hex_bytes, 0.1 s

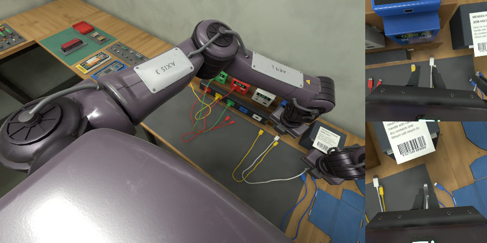R 485 605 156, 27 94 20, 59 0 -80, 11. L 395 561 303, 26 94 21, 62 0 -79, 28. Base. Camera 1469, 0 85 52, 100 1 0

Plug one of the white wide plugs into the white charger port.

7FD80780B800800800FFF827840837800800800BE1800800800
